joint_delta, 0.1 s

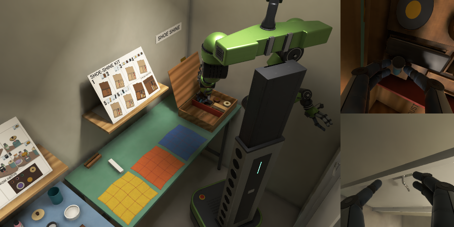R joints 99 -26 126 -28 -77 83, -139 -489 1092, -94 -16 -29, -32 27 91, 66, tips 0 -42 145, 12 41 147, -12 41 146. L joints -26 40 29 21 -80 60, 598 -33 895, 23 20 -95, -74 -60 -30, 26, tips 0 22 146, 12 -21 147, -12 -21 147. Torso joints 808. Base. Camera -888 858 2240, 70 -29 -66, -38 -92 0

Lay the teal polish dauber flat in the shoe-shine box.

Rt500499500i500500500m500500500 L500505489500506498497t500498499i500502499m500502500 B500500500
